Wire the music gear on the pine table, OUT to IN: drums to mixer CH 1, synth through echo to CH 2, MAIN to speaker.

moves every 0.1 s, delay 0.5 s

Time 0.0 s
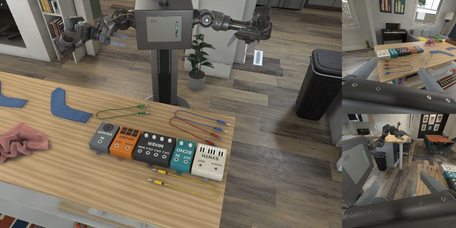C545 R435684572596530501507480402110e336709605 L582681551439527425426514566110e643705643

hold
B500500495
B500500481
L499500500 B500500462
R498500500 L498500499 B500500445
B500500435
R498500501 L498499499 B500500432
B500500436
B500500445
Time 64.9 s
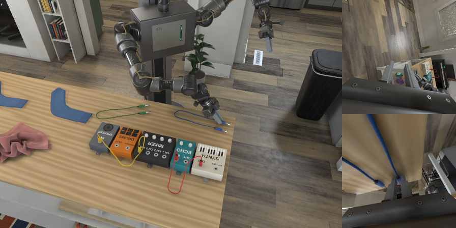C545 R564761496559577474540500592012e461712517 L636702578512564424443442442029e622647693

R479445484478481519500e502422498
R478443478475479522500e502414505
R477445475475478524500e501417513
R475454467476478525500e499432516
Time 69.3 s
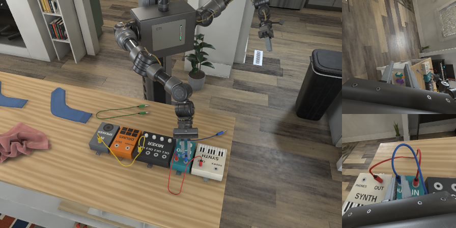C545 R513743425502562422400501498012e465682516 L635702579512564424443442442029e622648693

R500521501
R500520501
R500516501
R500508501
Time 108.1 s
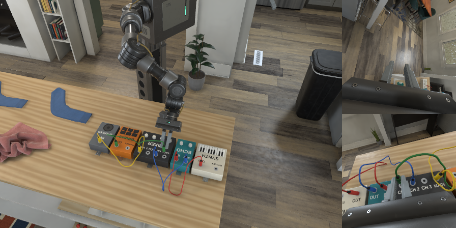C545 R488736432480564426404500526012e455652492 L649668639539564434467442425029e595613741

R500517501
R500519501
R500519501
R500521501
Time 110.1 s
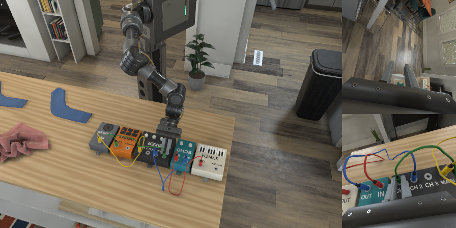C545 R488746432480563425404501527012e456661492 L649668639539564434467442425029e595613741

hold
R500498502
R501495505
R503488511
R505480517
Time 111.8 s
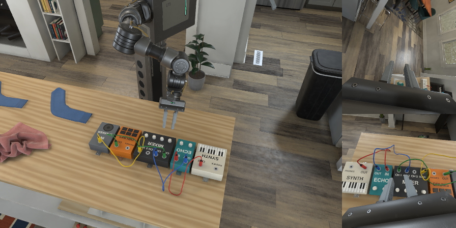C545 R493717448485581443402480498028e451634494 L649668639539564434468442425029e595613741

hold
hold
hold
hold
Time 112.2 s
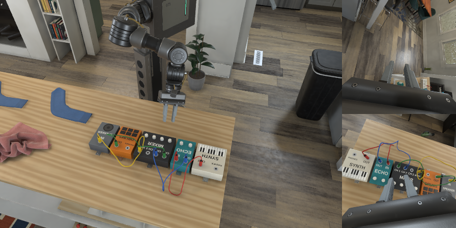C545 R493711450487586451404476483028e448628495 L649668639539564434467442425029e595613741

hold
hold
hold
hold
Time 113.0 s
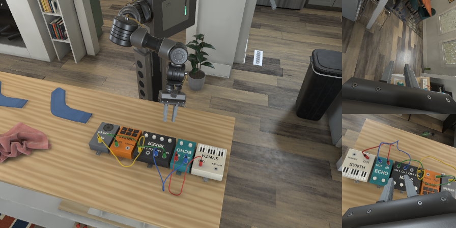C545 R494711450487586451404476483028e449628495 L649668639539564434467442425029e595613741

done
